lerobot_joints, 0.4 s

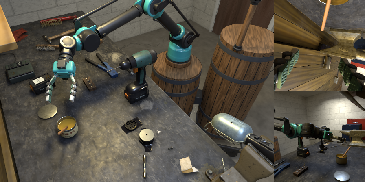R joints -53 45 100 66 55 -75, 632 839 197, -25 91 -34, -97 -26 0, 78. Camera 197 1371 829, 16 -70 -69, -97 -23 1
{"j1.pos": -53.2, "j2.pos": 45.5, "j3.pos": 99.8, "j4.pos": 65.8, "j5.pos": 54.6, "j6.pos": -75.2, "grip.pos": 67}

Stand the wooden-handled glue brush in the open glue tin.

{"j1.pos": -53.1, "j2.pos": 45.4, "j3.pos": 99.7, "j4.pos": 65.7, "j5.pos": 54.6, "j6.pos": -75.4, "grip.pos": 100}
